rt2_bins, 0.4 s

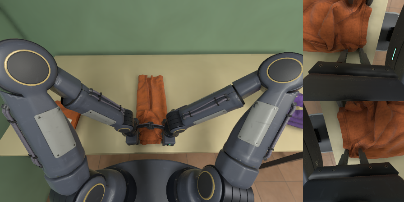R 288 -61 16, 9 14 -99, 100 0 9, 31. L 291 69 15, 8 -14 -99, -100 -1 -8, 36. Base. Head 0 54. Camera 44 0 680, 58 0 -81, 0 -100 0

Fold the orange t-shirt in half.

0 131 128 128 128 127 128 201 131 127 128 128 128 128 199 128 128 128 128 128
